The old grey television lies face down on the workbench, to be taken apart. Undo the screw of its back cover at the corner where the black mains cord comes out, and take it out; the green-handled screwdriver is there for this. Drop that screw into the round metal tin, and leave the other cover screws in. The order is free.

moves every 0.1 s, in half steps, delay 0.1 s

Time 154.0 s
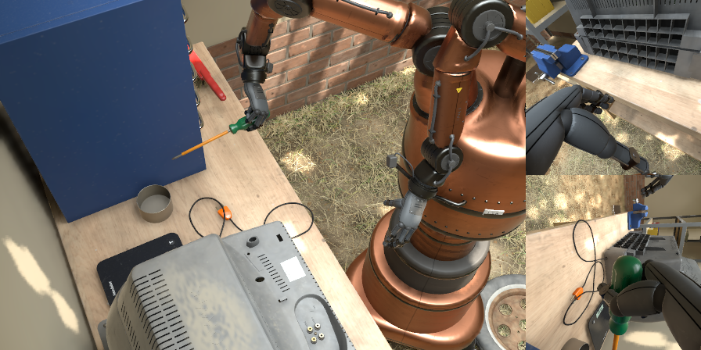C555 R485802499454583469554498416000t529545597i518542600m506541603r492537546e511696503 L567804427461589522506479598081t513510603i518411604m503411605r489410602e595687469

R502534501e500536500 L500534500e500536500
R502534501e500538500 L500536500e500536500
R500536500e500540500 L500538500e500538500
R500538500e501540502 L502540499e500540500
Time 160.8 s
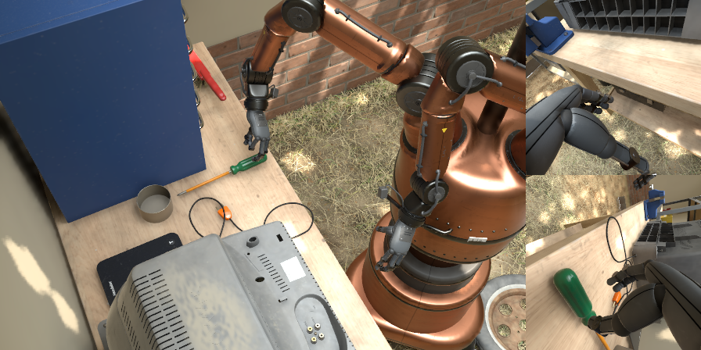C555 R487826500463591482536496407048t512509604i520570606m505570605r492534555e520715516 L567834427460589522506479598081t513510603i518411604m503411605r489410602e596718469

R498490499477580472500e516492524
R496492501479586471500e518488526
R496492499481586472500
R497494497484588474500
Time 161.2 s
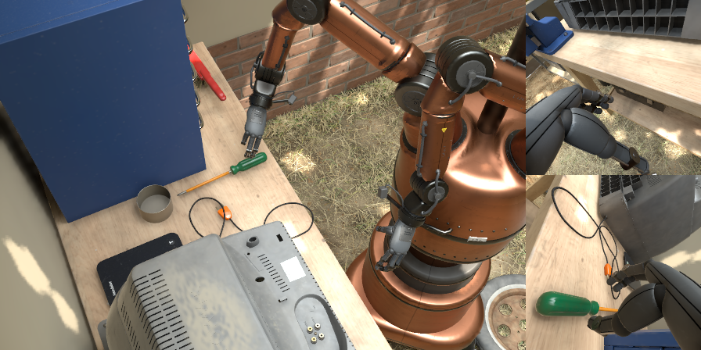C555 R486824500475596487472480406048t512509604i520570606m505570605r492534555e523713520 L567834427461589522506479598081t513510603i518411604m503411605r489410602e596717469

R497496497487588477500
R496494499489588478500
R495496497491590478500
R495498497496590478500
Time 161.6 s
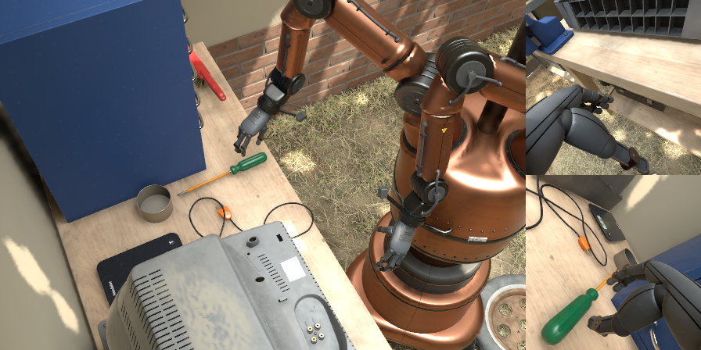C555 R486824499487599493416485448048t512509604i520570606m505570605r492534555e525707516 L567834427461589522506479598081t513510603i518411604m503411605r489410602e596718469

R496500499499586482500
R496500499501584483500
R496502499502580485500
R498502499504574486500
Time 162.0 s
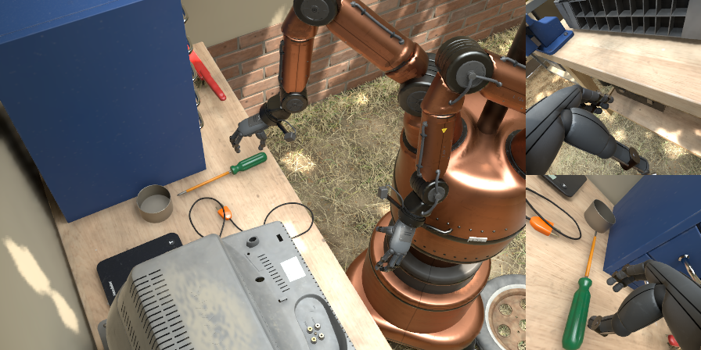C555 R485824499496600498400496500048t512509604i520570606m505570605r492534555e524704507 L567834427461589522506479598081t513510603i518411604m503411605r489410602e596718469

R496502499507572488500
R496502499507568489500
R495504497510564491500e490508438
R496504499510562491500
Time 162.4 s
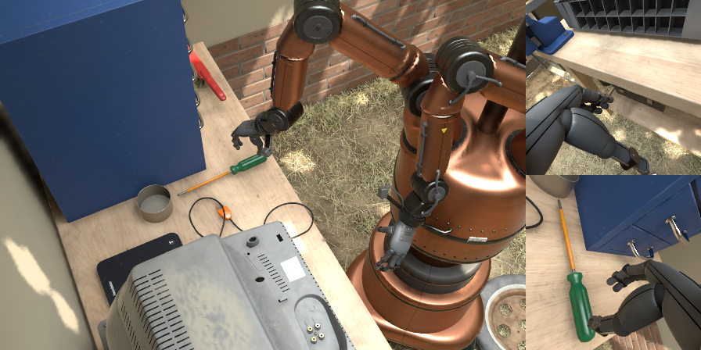C555 R485825499505600502414504550048t512509604i520570606m505570605r492534555e523703493 L567834427460589522506479598081t513510603i518411604m503411605r489410602e596718470

R498504499510562493500
R498504499513562494500e483526480
R499506498512560492500e479532506
R502504501506540494500
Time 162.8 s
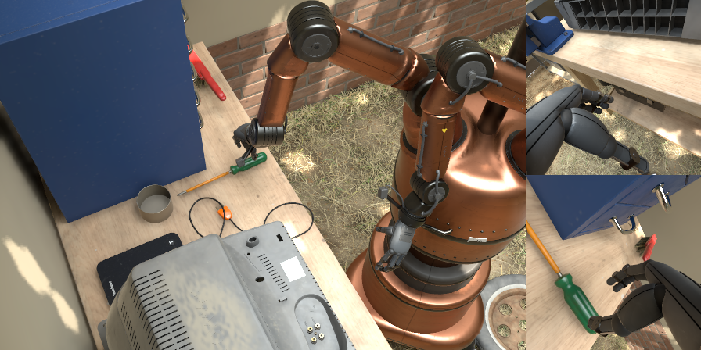C555 R484826499513599507445501584048t512509604i520570606m505570605r492534555e520707484 L567834427460589522506479598081t513510603i518411604m503411605r489410602e596718470

hold
hold
R502500499
hold
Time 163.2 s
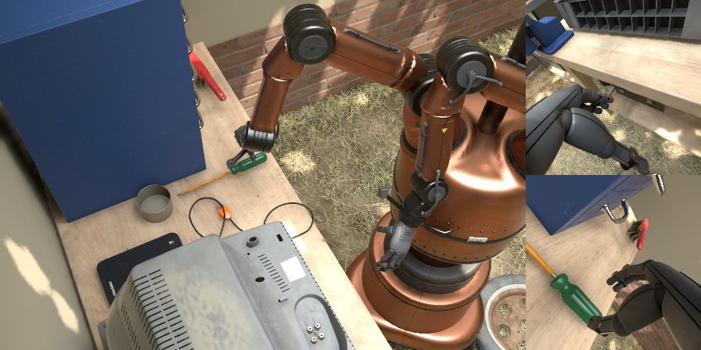C555 R485826499515599507455500589048t512509604i520570606m505570605r492534555e518710484 L567834427460589522506479598081t513510603i518411604m503411605r489410602e596718469

R496506499503500495500
R491512497503498491500
R483522493506496486500
R478532490511496480500
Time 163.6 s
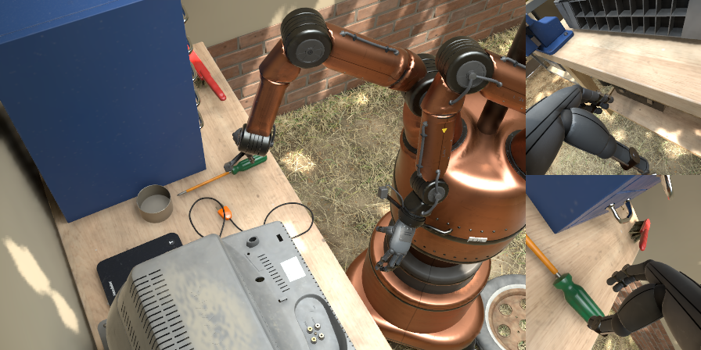C555 R483828498520598509454501589048t512509604i520570606m505570605r492534555e517712484 L567834427460589522506479598081t513510603i518411604m503411605r489410602e596718469

R476538489513496479500
R480540489511496480500
R490536495508496485500
R498530499505498490500
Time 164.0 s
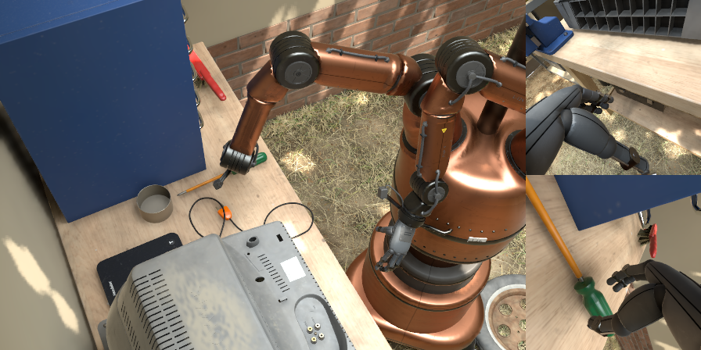C555 R479836496534592518452500588048t512509604i520570606m505570605r492534555e511724481 L566834427461589522506479598081t513510603i518411604m503411605r489410602e596718469

R502524501
R505518503
R507512504
R505506503
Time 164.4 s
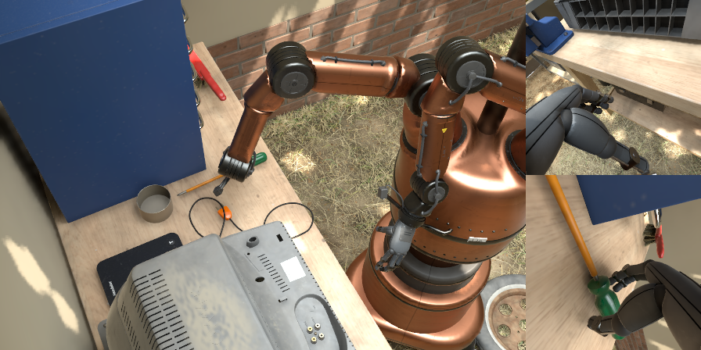C555 R480841497537591520452500587048t512509604i520569605m505570605r492534555e509731480 L566834427461589522506479598081t513510603i518411604m503411605r489410602e596718469

R502504501
L500500500
hold
Rt500505500i500495500m500495500
hold
Rt500505500m500495500
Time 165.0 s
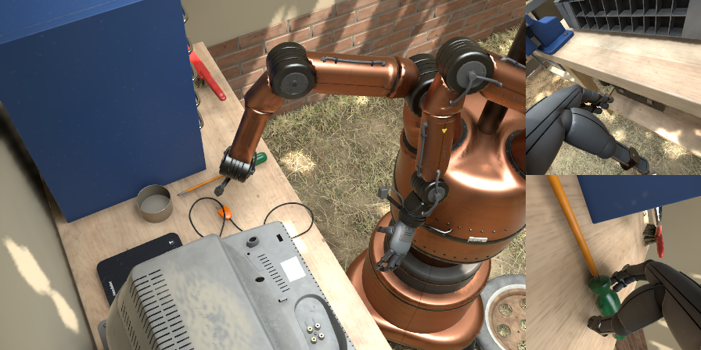C555 R480841497536591521451500587045t512511604i520569605m505568605r492534555e509731480 L567834427460589522506479598081t513510603i518411604m503411605r489410602e596718469

Rt500504500i500495500m500495500
Rt500504500m500495500
Rt500504500i500495500m500495500
Rt500504500i500495500m500495500
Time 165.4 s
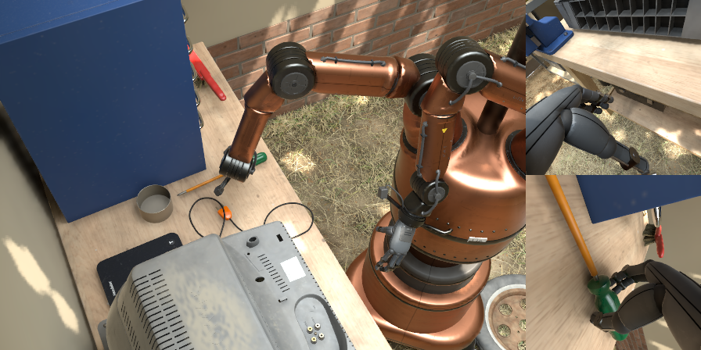C555 R480841497536591521452499587036t513516604i520567605m505562605r492534555e509731480 L567834427460589522506479598081t513510603i518411604m503411605r489410602e596718469

Rt500504500m500495500
Rt500504500i500495500m500495500
Rt500499500m500500499
Ri501494500
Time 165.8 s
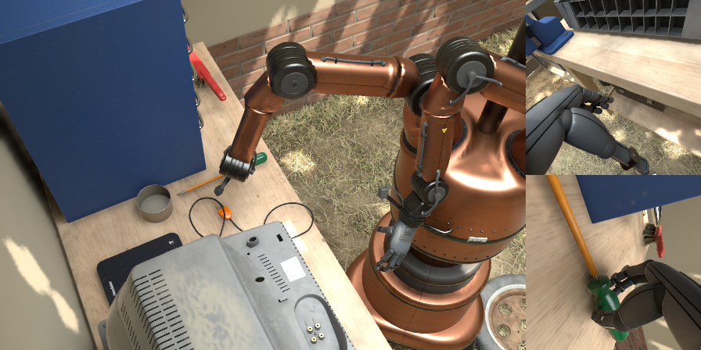C555 R480841497536591521452499587031t513518605i519566606m505558606r492534555e509731480 L567834427460589522506479598081t513510603i518411604m503411605r489410602e596718469

hold
hold
Ri500493500
Rm500501501
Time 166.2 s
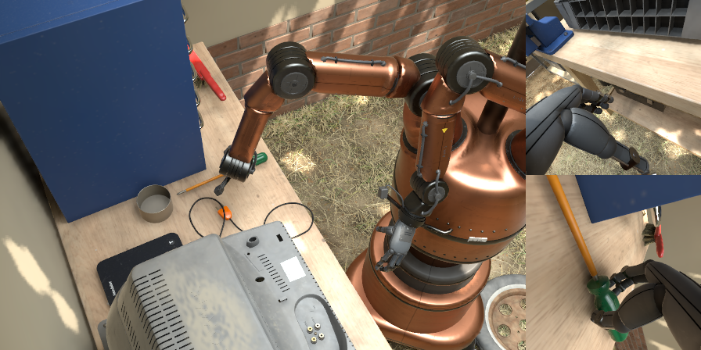C555 R480841498536591521452499588032t513516605i520564606m505559605r492534555e509731480 L567834427460589522506479598081t513510603i518411604m503411605r489410602e596718469

hold
Ri500491499
Ri500491499
hold
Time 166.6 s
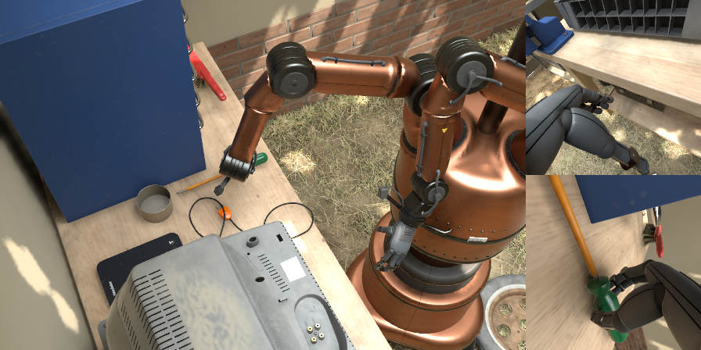C555 R480841498536591521452499588031t513516605i519560606m505560606r492534555e509731480 L567834427460589522506479598081t513510603i518411604m503411605r489410602e596718469

Ri501493500
Ri501493500
hold
Ri500491499
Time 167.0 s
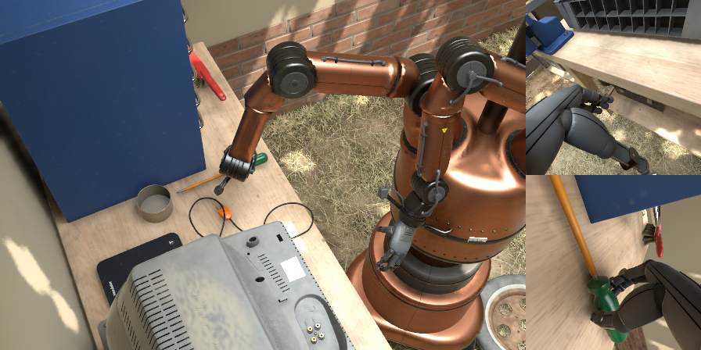C555 R480841498536591521452499588029t513516605i520555607m505560606r492534555e509731480 L567834427460589522506479598081t513510603i518411604m503411605r489410602e596718469

Rt500506499i499494498m500497499
Rt501514497i499491497m500493498r500500498
Rt502522495i498489496m500490497
Rt502521495i498487496m500492497r500500497
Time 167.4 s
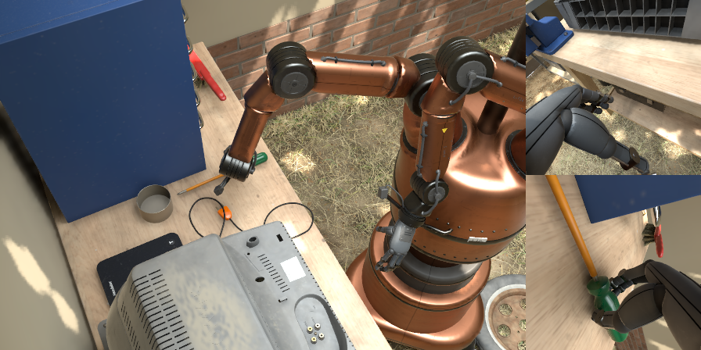C555 R480841498536591521452499588023t513519604i520554606m505557605r492534554e509731480 L567834427460589522506479598081t513510603i518411604m503411605r489410602e596718469

Rt502520495i498486496m500492497
Rm500491497r500500498
Rr500500498
Rr500500498
R503504497
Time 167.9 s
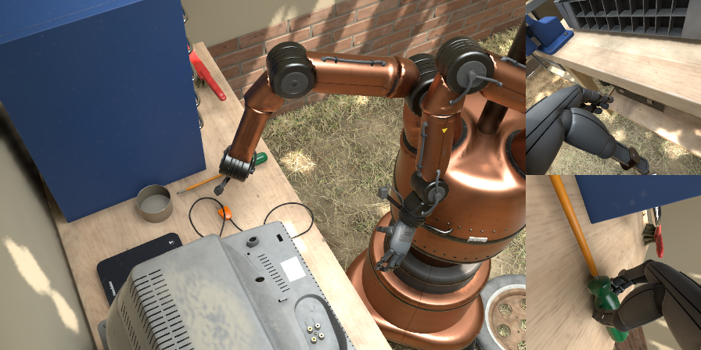C555 R480841498536591521452499588022t513520604i520553606m506556605r492534551e509731480 L567834427460589522506479598081t513510603i518411604m503411605r489410602e596718469

R503498497m499492497r500500498
R503488497
R501474502500496500500t501517496i499489496m499493498r500501498
R500466506500492500500t501514497i499490497m500495499r500501498
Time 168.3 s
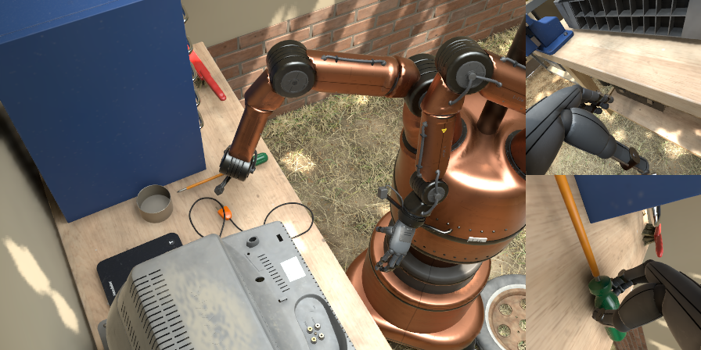C555 R480840497537591520451500587022t513520604i520553606m505556605r492534549e510729480 L566834427461589522506479598081t513510603i518411604m503411605r489410602e596718469

R498466513500486500500
R496470522500480500500t502516496m500494498r500501499
R495478531500474500500t502518495i498489496m500493497r500501499
R494486535500468500500t503520494i497488496m500492497
